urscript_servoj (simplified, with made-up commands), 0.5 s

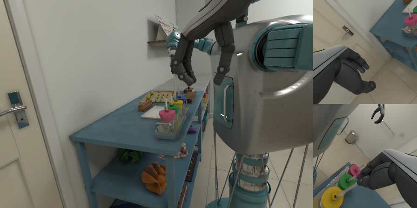R joints 62 102 -35 135 139 -65 -47, 298 -261 286, 3 14 -99, 18 97 14, 0, tips 15 41 125, 21 50 125, 4 56 126. L joints 102 106 -51 137 117 -80 8, 299 337 331, 0 0 -100, -87 50 0, 34, tips 15 -22 124, 21 -71 125, 5 -72 126. Torso joints 272. Base. Camera 382 656 378, 3 -96 -28, -100 -1 -7
right: servoj([1.0824, 1.7732, -0.6098, 2.3495, 2.4341, -1.1294, -0.8125])
right: rq_move(255)
right: set_thumb([0.015, 0.041, 0.125])
right: set_index([0.021, 0.050, 0.125])
right: set_middle([0.004, 0.056, 0.126])
left: servoj([1.7725, 1.8494, -0.8980, 2.3995, 2.0365, -1.4004, 0.1467])
left: rq_move(164)
left: set_thumb([0.015, -0.022, 0.124])
left: set_index([0.021, -0.071, 0.125])
left: set_middle([0.005, -0.072, 0.126])
set_torso([0.272])
set_base([0.000, 0.000, 0.0000])

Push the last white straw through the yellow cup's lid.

right: servoj([1.0744, 1.8090, -0.6704, 2.3741, 2.4310, -1.0807, -0.8683])
right: set_thumb([0.015, 0.046, 0.123])
right: set_index([0.021, 0.049, 0.125])
right: set_middle([0.004, 0.053, 0.125])
left: rq_move(165)
left: set_thumb([0.015, -0.023, 0.124])
left: set_index([0.021, -0.071, 0.126])
set_base([0.000, 0.000, -0.0002])
